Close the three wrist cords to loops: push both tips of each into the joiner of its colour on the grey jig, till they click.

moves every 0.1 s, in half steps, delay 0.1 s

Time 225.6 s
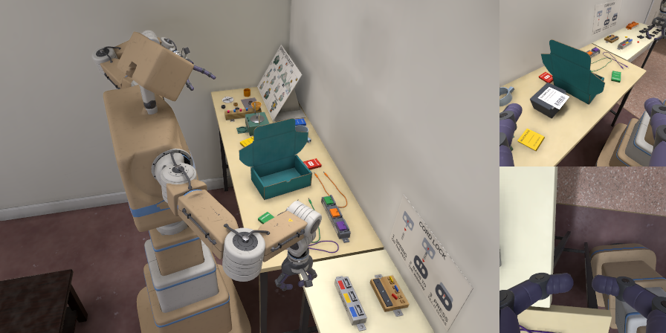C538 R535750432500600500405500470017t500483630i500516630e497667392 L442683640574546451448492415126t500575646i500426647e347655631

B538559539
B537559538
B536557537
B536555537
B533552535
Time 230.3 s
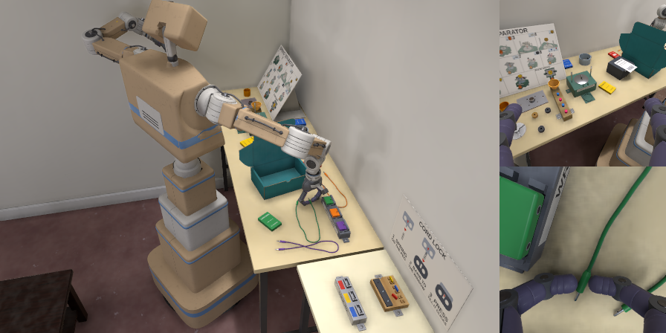C538 R559783551500600501416500446009t500487629i500513629e538678514 L406683721585546475477492403126t500575646i500426647e316655685

Rt500503501i500499501
Rt500505497i500491495
Rt500512492i500480487
Rt500513490i500476483
R499500498i500478485
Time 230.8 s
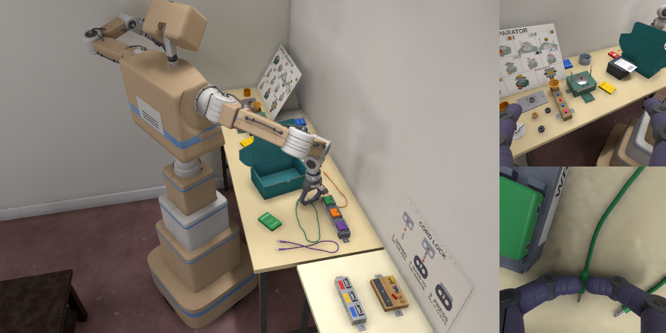C538 R559783551500600500416500446002t500491628i500509628e538678514 L406683721585546475477492403126t500575646i500426647e316656685

R499482498t500514492i500476484
R499460496500502500500t500514491i500476483
R496448491501512496500t500515489i500475481
R492448483502524494500
R491464479502530494500t500516488i500474479
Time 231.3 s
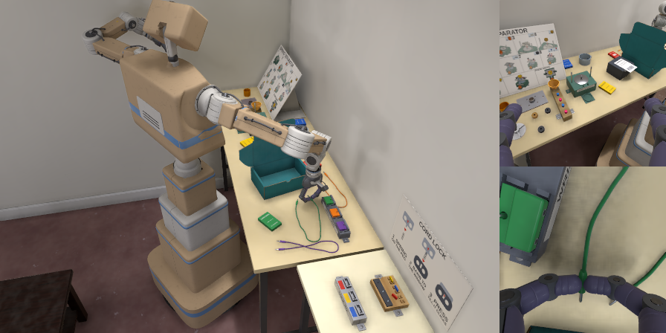C538 R559777550501600501414501450001t500491628i500508629e536675511 L406683720585546475477492403126t500575646i500426647e316655685

R491482479502534494500
R491492479502536494500
R491496479502534494500
R493496481502534494500
R494494486502536494500
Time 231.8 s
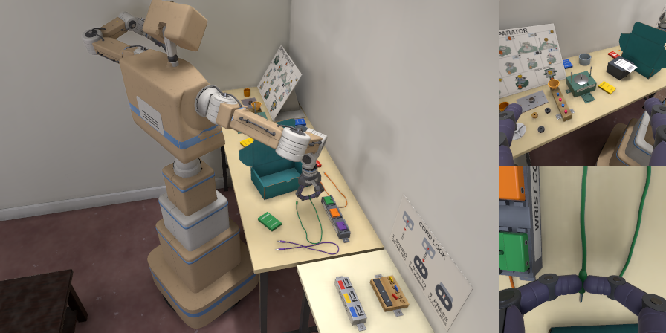C538 R557771544507600501403507479001t500491628i500508629e532672503 L406683720585546476477492403126t500575646i500426647e316655685

R495494488501536496500
R497494489503536497500
R499494489503536497500
R501494490502536499500
R505494489504536501500
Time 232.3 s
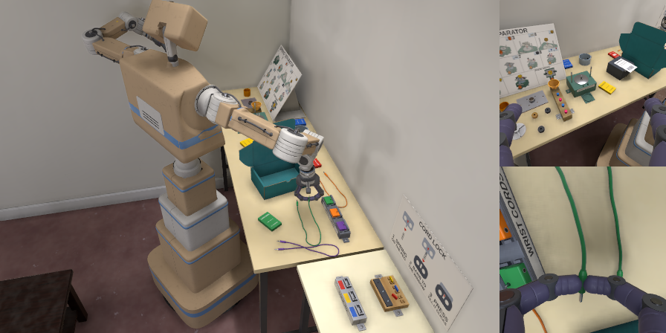C538 R556770541511599500402511514001t500491628i500508629e530671500 L406683720585546476477492403126t500575646i500426647e316655685

R506494487503536503500
R506494487503536503500
R510492488503536505500
R510492494503536505500
R508494500501534504500
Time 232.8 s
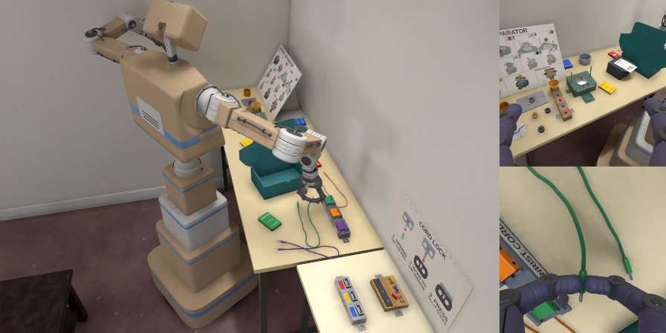C538 R558769538508600499412508547001t500491628i500508629e530670500 L406683720585546476477492403126t500575646i500426647e316655685

R506494502501536504500
R505494504501536502500
R505492504501536502500
R505492504501536502500i500474478
R505494505501534502500
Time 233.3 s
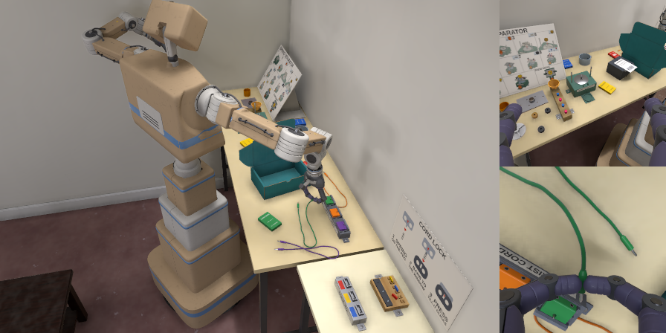C538 R560768539504600498433504574001t500491628i500508629e531671502 L406683720585546476477492403126t500575646i500426647e316655685

R505494504501536502500
R505494504501536502500e508494508
R505494504501536502500
R507496504504534501500
R507504504504532501500
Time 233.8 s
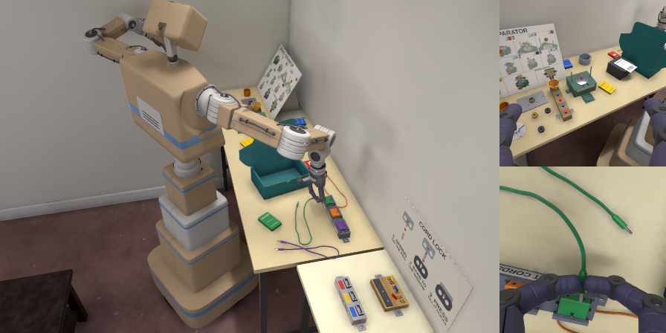C538 R562767540501600499462502593001t500491628i500508629e533671505 L406683720585546476477492403126t500575646i500426647e316656685

R510516503502522501500
R510524503500510500500
R504516501
R500504500500500500500
R499498498
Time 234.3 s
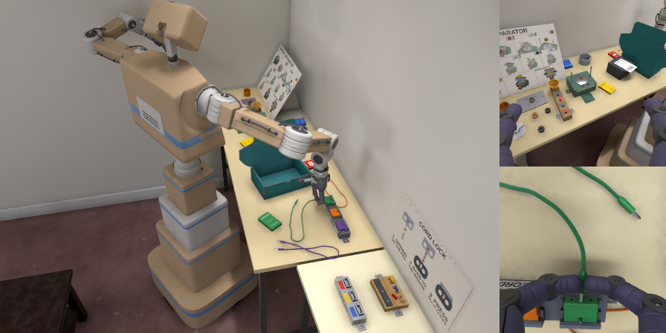C538 R564771542500600500479500598001t500491628i500508629e534673507 L406683720585546476477492403126t500575646i500426647e316656685

hold
hold
hold
hold
R505512489500496500500
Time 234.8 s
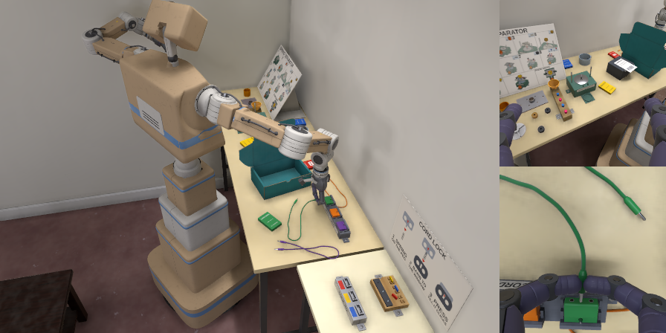C538 R564771541500600500479500598001t500491628i500508629e534673507 L406683720585546476477492403126t500575646i500426647e316656685

R512524480500492500500
R511518484
R507504496
R506498502
R508496502
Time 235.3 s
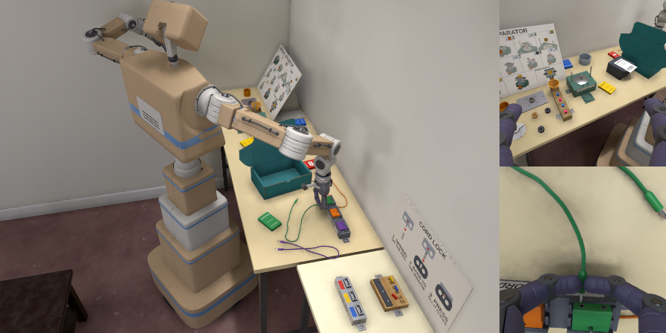C538 R567775539500600500475500597001t500491628i500508629e535674508 L406683720585546476477492403126t500575646i500426647e316656685

R508498500
R508498500
R510498501
R514496502
R516496502
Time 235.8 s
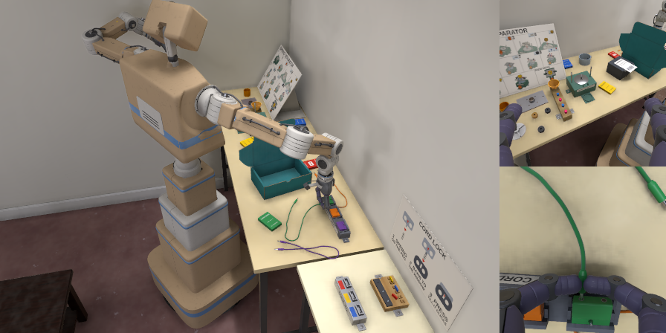C538 R569775539500600500475500597001t500491628i500508629e536675510 L406683720585546476477492403126t500575646i500426647e316656685

R516496502
R518496503
R518498503
R518498503
Rt500516489i500473477
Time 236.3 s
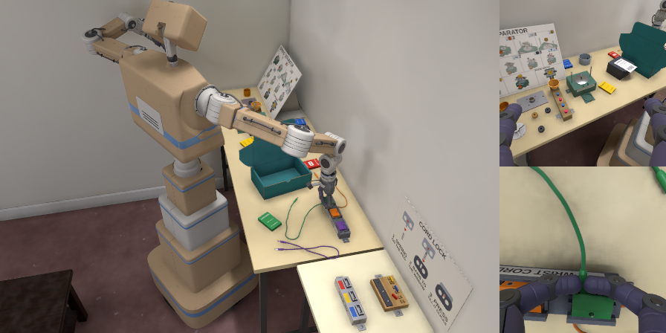C538 R572775540499600499475500597001t500491628i500508629e537675513 L405683720585546475477492403126t500575646i500426647e316656685

R510498501t500516488i500474478
R502498501
R498498499
R494498498
hold
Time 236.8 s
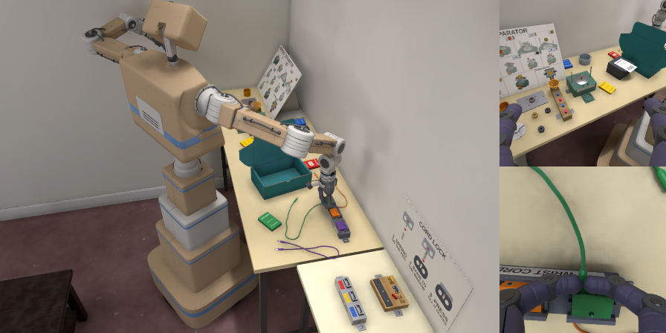C538 R572775540500600500475500597001t500491628i500508629e537675512 L406683720585546476477492403126t500575646i500426647e316656685

hold
hold
hold
Rt500513491i500479485
Rt500505497i500492495
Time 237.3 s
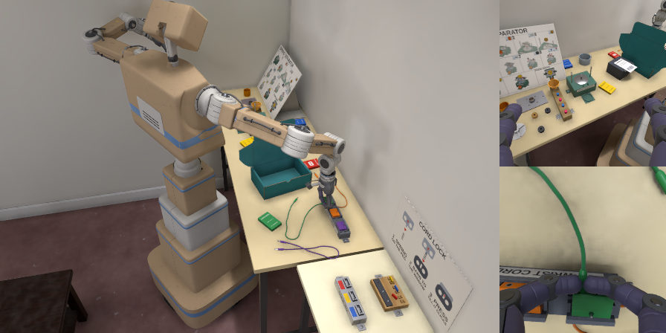C538 R571775540500600500475500597001t500491628i500508629e537675511 L406683720585546476477492403126t500575646i500426647e316656685

Rt500499500i500501500
Rt500497500i500503500
Rt500495500i500505500
Rt500492501i500507500
Rt500495501i500506501
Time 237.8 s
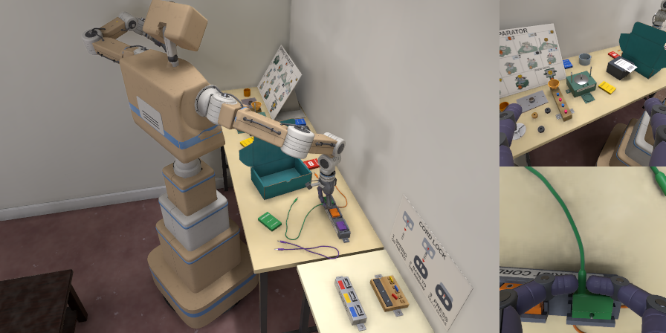C538 R571775540500600500475500597009t500487629i500512630e537675511 L406683720585546476477492403126t500575646i500426647e316656685

hold
R498492499
R499470498
R498450499501498498500
R486448504499490496500
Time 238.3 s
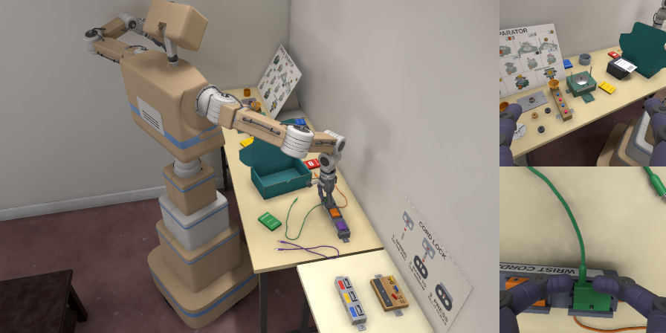C538 R571771540500600500475500597018t500483630i500517630e536674510 L406683720585546475477492403126t500575646i500426647e316656685

R475456508498480491500
R464474511499474489500
R457492513497472487500
R453500514497470489500
R453504514500468494500
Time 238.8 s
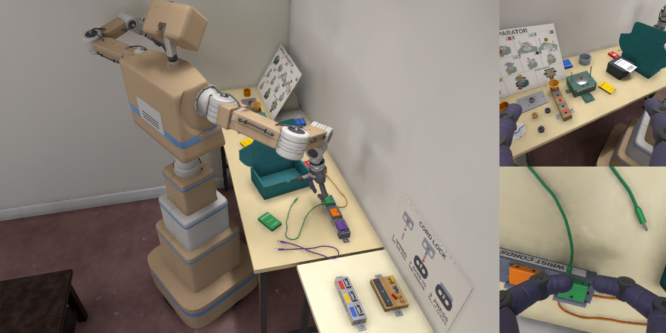C538 R563764543511599499455506589018t500483630i500517630e532670503 L406683720585546476477492403126t500575646i500426647e316656685

R456506515500468500500
R458508517501468504500
R460508518500466508500
R462508518499468510500
R464508517497470512500
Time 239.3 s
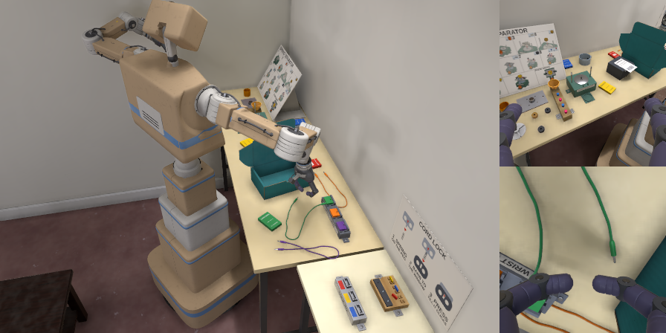C538 R551766548508600502430505571018t500483630i500517630e531670502 L406683720585546476477492403126t500575646i500426647e316656685

R464508517497470512500
R471506515498476508500
R476504510498482506500
R486502504499490504500
R496500501499496502500
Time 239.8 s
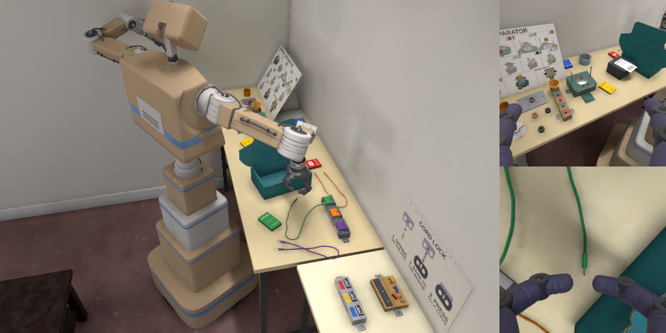C538 R543768552501600500415500553018t500483630i500517630e534672506 L406683720585546475477492403126t500575646i500426647e316656685

hold
hold
R501520498
R500544500500502500500
R500554500
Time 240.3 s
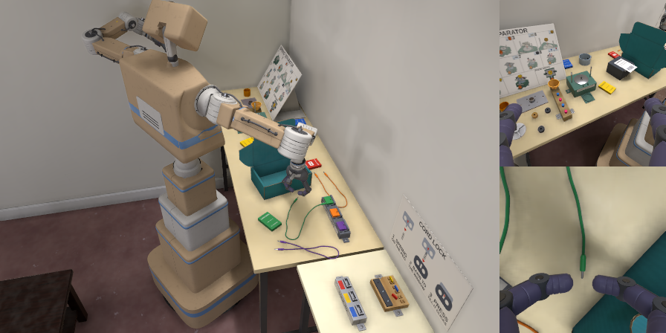C538 R543772552500600500415500553018t500483630i500517630e534673507 L406683720585546476477492403126t500575646i500426647e316656685

R500552500e509516519
R501540498
R501526498
R499512498
Rt500500501
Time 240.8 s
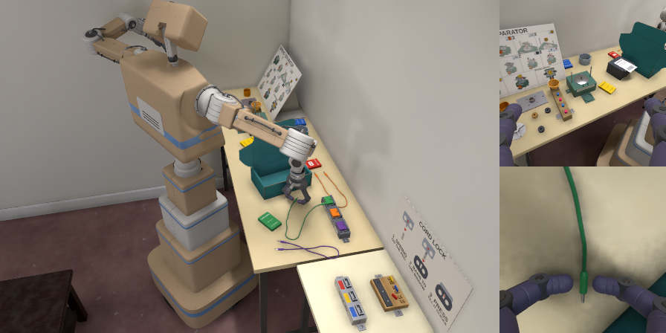C538 R544783552500600500415500553017t500483629i500517630e536678511 L406683720585546475477492403126t500575646i500426647e316656685

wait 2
Rt500504501i500496501
hold
Rt500504501i500496501
Rt500503501i500496501
Ri500496501
Rt500503501i500496501
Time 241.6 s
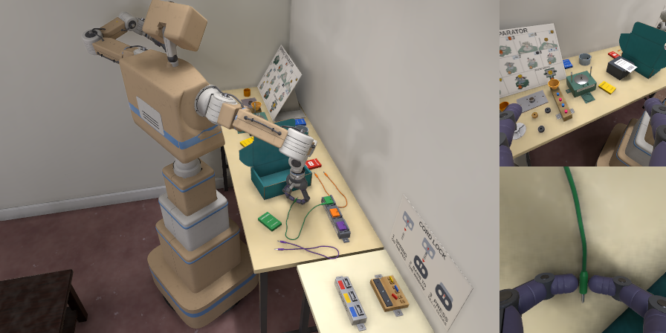C538 R544783552500600500415500553008t500488630i500513630e536678511 L406683720585546475477492403126t500575646i500426647e316656685

Rt500503500i500496500
Rt500499500i500499500
Rt500501498i500495497
Ri500496498
R499498498t500502499i500496498
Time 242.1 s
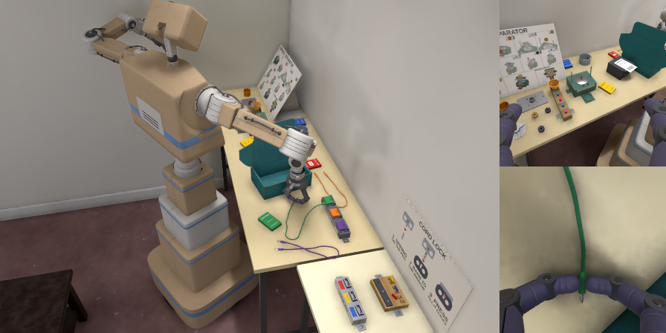C538 R543783552500600500415500553004t500489629i500509630e536678511 L406683721585546475477492403126t500575646i500426647e316656685

R499482498t500502500i500496499
R499458498
R499432498
R501416498501504498500
R510426494500514494500
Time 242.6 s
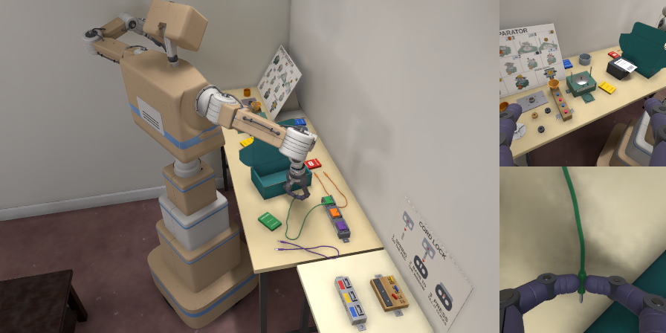C538 R543775552500600500415500553003t500489630i500509630e535675508 L406683720585546475477492403126t500575646i500426647e316656685

R520452489499522489500
R524480488497528487500
R528500489497532487500
R528510487497532489500
R528512487496532493500
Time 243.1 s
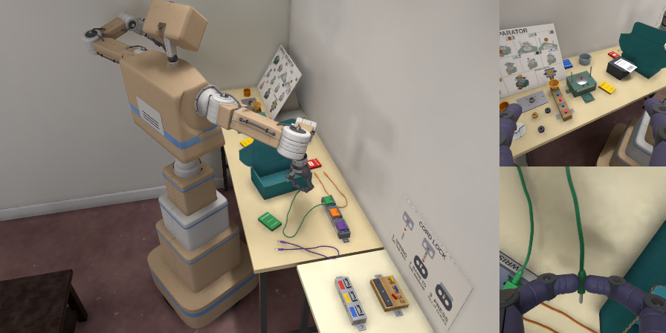C538 R549764550510599498429508570003t500489630i500508630e533671505 L406683720585546476477492403126t500575646i500426647e316656685

R529512485496536499500
R528512487495534505500
R530512488495534505500
R530514488493534504500
R528520487493534502500
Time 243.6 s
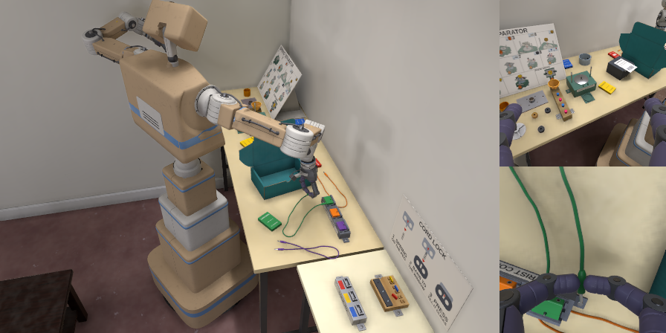C538 R557768547508599490455512588003t500489630i500508630e536673510 L406683720585546476477492403126t500575646i500426647e316656685

R526524489494530500500t500503499
R521522491494524498500
R514516494496516499500
R505506495498508499500
hold
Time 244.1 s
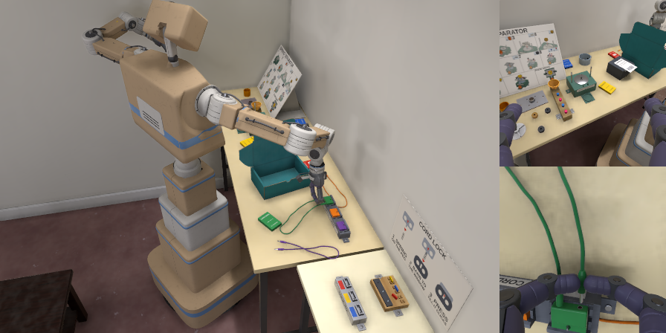C538 R564774544503599483478517596003t500490630i500509630e539677517 L406683720585546476477492403126t500575646i500426647e316656685

R499498498501500498500
hold
hold
R504498501500498500500
R510500503500496500500
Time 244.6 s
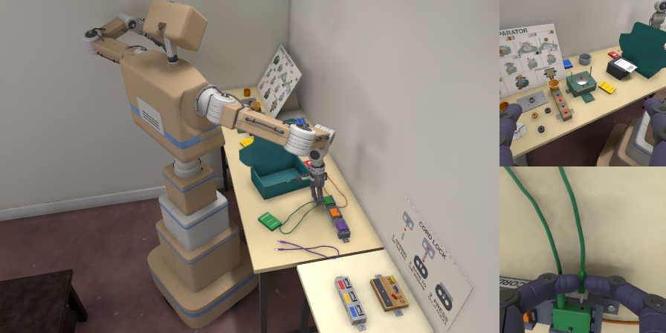C538 R564775544504599483480517596003t500490630i500509630e539677517 L406683720585546476477492403126t500575646i500426647e316656685

R510500503
R508498502
R508498500
R510498501
R512498501
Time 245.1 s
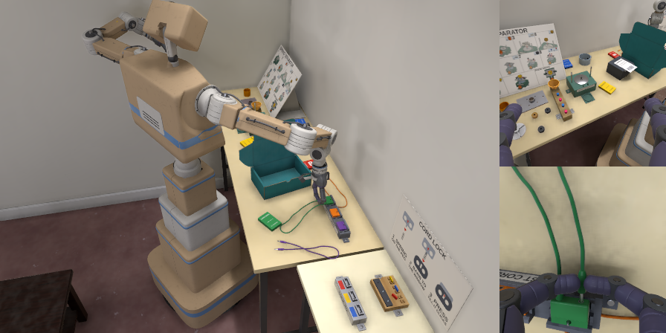C538 R567775545504598483478517596003t500490630i500509630e540678519 L406683720585546475477492403126t500575646i500426647e316656685

R512496501
R514498502
R516498502t500504497i500495498e506498516
R516498502e504496514
R512500501i500493497e505498512
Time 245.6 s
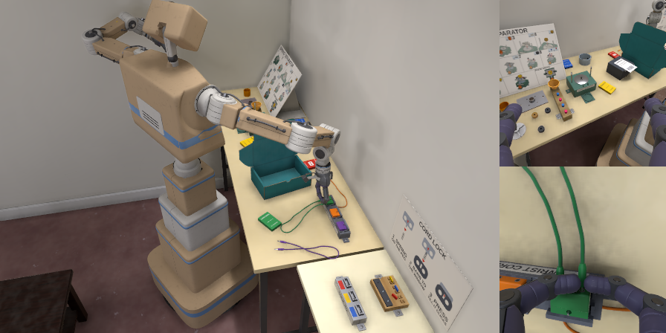C538 R570775546504598483478517596003t500490630i500509630e541678522 L406683720585546476477492403126t500575646i500426647e316655685

R512500501
Rt500505497i500492496
R504500499t500506497i500491495
R497500497
R490500497t500507496i500489494
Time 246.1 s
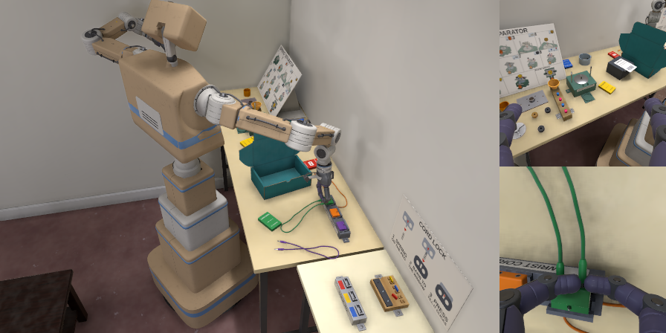C538 R571774546504598483478517596002t500490629i500509630e541677523 L405683720585546475476492403126t500575646i500426647e316656685

R488500497
Rt500508495i500488493
Ri500487492
Rt500509495i500486492
Rt500509494i500485491
